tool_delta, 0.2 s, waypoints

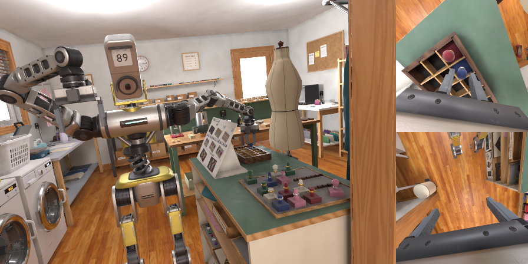R -376 61 726, 0 100 0, 97 0 23, 110. L 305 373 1483, 0 100 -1, 84 0 -54, 34. Base. Camera 447, -2 17 98, 99 12 0

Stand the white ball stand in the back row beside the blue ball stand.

R500500500 L480514468500500498500
